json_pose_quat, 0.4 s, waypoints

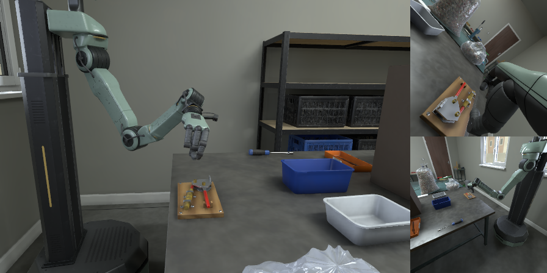R 462 -504 114, -20 -31 -93, 2 -95 31, 32, tips 21 21 134, 21 92 135, 8 52 89, -13 48 79. Base. Camera 316 -1266 361, 22 95 -22, 97 -22 1
{"arm": {"position": [0.462, -0.504, 0.114], "rotation": [0.160, 0.982, -0.007, -0.099], "gripper": 0.032, "thumb": [0.021, 0.021, 0.134], "index": [0.021, 0.092, 0.135], "middle": [0.008, 0.052, 0.089], "ring": [-0.013, 0.048, 0.079]}, "base": [0.000, 0.000, 0.000]}

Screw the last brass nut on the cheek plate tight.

{"arm": {"position": [0.465, -0.506, 0.152], "rotation": [0.263, 0.929, 0.071, -0.251], "gripper": 0.038, "thumb": [0.018, 0.017, 0.139], "index": [0.020, 0.095, 0.140], "middle": [0.008, 0.053, 0.089]}}
